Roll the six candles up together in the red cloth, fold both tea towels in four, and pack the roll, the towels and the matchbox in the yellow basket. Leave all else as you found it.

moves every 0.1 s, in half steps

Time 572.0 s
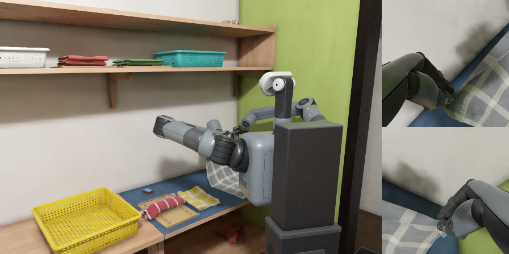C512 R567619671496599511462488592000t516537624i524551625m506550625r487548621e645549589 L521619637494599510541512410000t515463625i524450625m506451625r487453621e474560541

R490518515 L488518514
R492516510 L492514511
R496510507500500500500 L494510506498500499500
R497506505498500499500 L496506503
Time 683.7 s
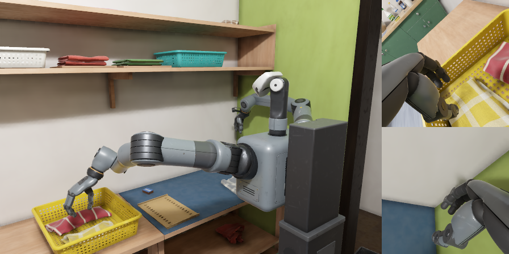C512 R577598692500600500484500599045t517516624i526578624m506578625r485578621e643550603 L395628494500600500581500558045t517484624i526423624m506423625r485423621e472556440

L536468538500514500500
L539472545500516500500
L544476549500518500500
L548480554500520500500
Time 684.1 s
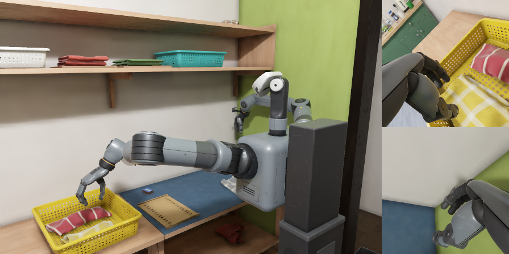C512 R577598692500600500484500599045t517516624i526578624m506578625r485578621e643550603 L403623502499600500587501549045t517484624i526423624m506423625r485423621e473555438

L552484558501522498500
L555486562501524498500
L557490566500526500500
L559492567500528500500
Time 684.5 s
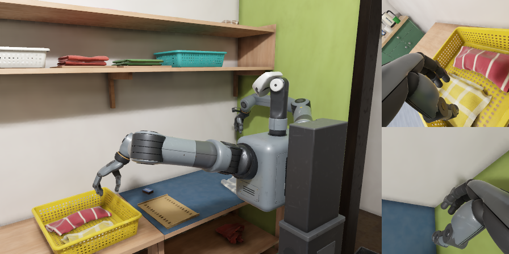C512 R577598692500600500484500599045t517516624i526578624m506578625r485578621e643550603 L417620518499600500596501530045t517484624i526423624m506423625r485423621e473554440

L561496568501528498500
L563498569501528498500
L563500569500528500500
L564500570500526500500e485492535
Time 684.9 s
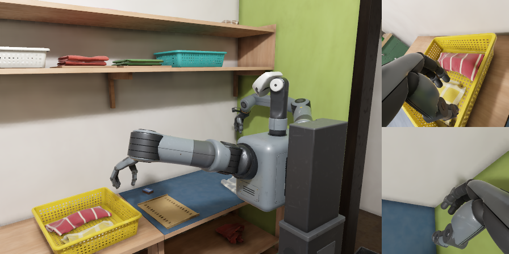C512 R577598692500600500484500599045t517516624i526578624m506578625r485578621e643550603 L429619531499600500599501511045t517484624i526423624m506423625r485423621e470554445

L564502570501526498500
L564500570501526498500
L564504567500526500500
L564504567500524500500
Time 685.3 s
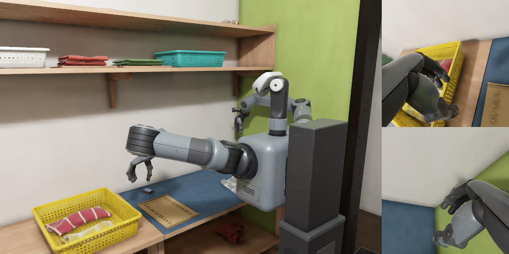C512 R577598692500600500484500599045t517516624i526578624m506578625r485578621e643551603 L445620548499600500599501489045t517484624i526423624m506423625r485423621e466553454

L563506564501524498500
L565506565501524498500e490490556
L565506565500522500500e490492560
L565504565502522501500e491498561
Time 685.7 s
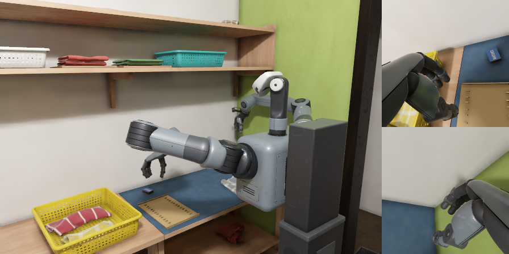C512 R577598692500600500484500599045t517516624i526578624m506578625r485578621e643550603 L459621563499600499596500472045t517484624i526423624m506423625r485423621e464552467

L566508563500522500500e494498561
L566508563501520498500
L567508562501520498500
L567508560500520500500
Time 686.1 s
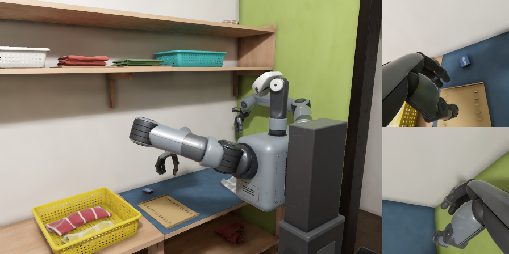C512 R577598692500600500484500599045t517516624i526578624m506578625r485578621e643550603 L474623577500600499590500457045t517484624i526423624m506423625r485423621e463552481

L569510561500520500500
L571510562500520500500e512504573
L571510562502518501500e518498571
L571510562503518499500e522502572
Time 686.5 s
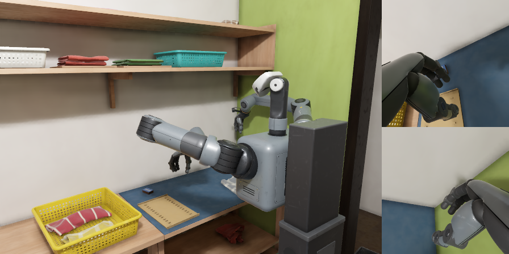C512 R577598692500600500484500599045t517516624i526578624m506578625r485578621e643550603 L490625590499600500583500444045t517484624i526423624m506423625r485423621e466553497

L574510561501518498500
L576512560500518500500
L577512559500518500500
L577512559501516498500e539510567
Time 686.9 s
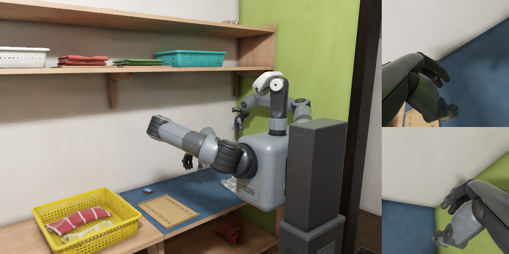C512 R577598692500600500484500599045t517516624i526578624m506578625r485578621e643550603 L507628604500600499575500434045t517484624i526423624m506423625r485423621e472555513

L576512558501516498500e544508565
L576514558500516500500e546514562
L575516555501516498500e548518558
L573518554501514498500e550520555
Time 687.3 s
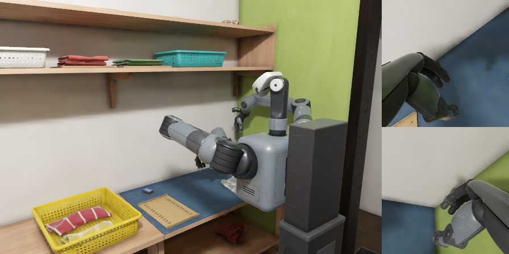C512 R577598692500600500484500599045t517516624i526578624m506578625r485578621e643551603 L523631616500600499567499425045t517484624i526423624m506423625r485423621e483558527

L570518552500514500500e553520552
L569520549500514500500e551522544
L564522546503512499500e550524539
L561526543503510499500e550526534
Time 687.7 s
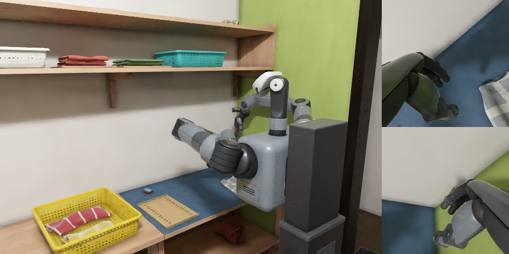C512 R577598692500600500484500599045t517516624i526578624m506578625r485578621e643550603 L538636627501600498559498419045t517484624i526423624m506423625r485423621e495563538

L556528540500508500500e554530534
L550530537500508500500e551530528
L545532534501508498500e547524522
L538536530501506498500
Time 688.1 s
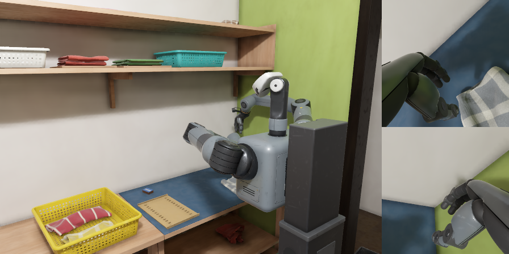C512 R577598692500600500484500599045t517516624i526578624m506578625r485578621e643551603 L548643634501600497555497416045t517484624i526423624m506423625r485423621e506569544

L533532527503506499500
L527532522502506501500
L521530516
L517526514500504500500
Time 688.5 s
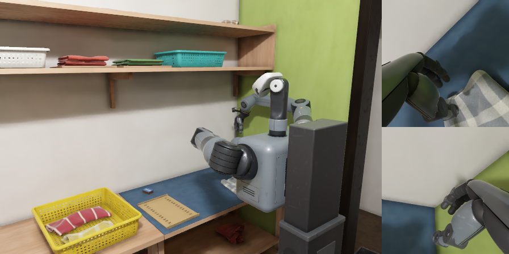C512 R577598692500600500484500599045t517516624i526578624m506578625r485578621e643551603 L555650639501600498551498414045t517484624i526423624m506423625r485423621e515575547

L510518510501504498500
L506512506501504498500
L504506502
hold
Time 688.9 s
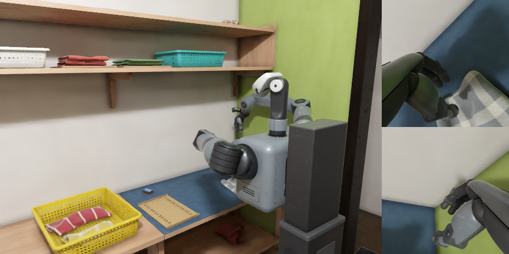C512 R577598692500600500484500599045t517516624i526578624m506578625r485578621e643551603 L556653641501600498549497413045t517484624i526423624m506423625r485423621e517578547

hold
L499502497
L501508498
L502512496
L505514496
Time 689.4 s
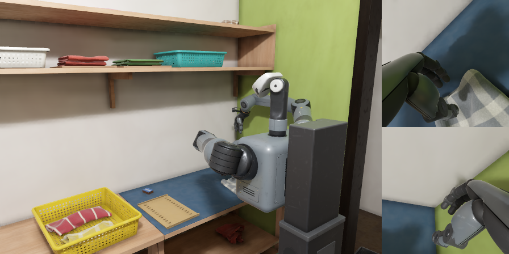C512 R577598692500600500484500599045t517516624i526578624m506578625r485578621e643551603 L557654640501600498549498413045t517484624i526423624m506423625r485423621e517579547

L506516494
L506518494502500501500
L503514495
L502510496
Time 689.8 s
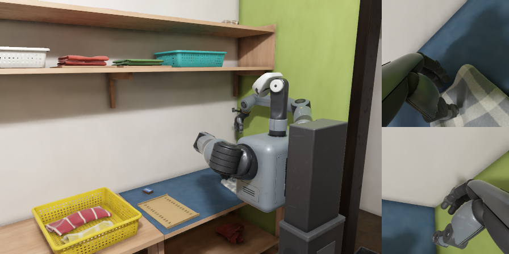C512 R577598692500600500484500599045t517516624i526578624m506578625r485578621e643551603 L558658639501600499549498413045t517484624i526423624m506423625r485423621e518581547

hold
hold
hold
L500500500
L500502500
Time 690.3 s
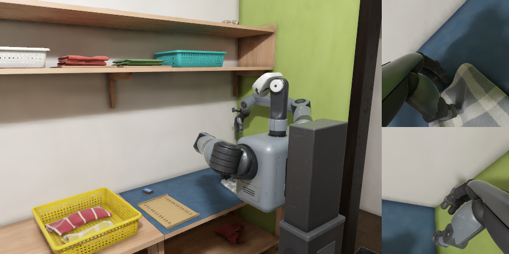C512 R577598692500600500484500599045t517516624i526578624m506578625r485578621e643551603 L558659639501600499549498413045t517484624i526423624m506423625r485423621e518581547

L501506498
L501506498
L500506500
L498506499
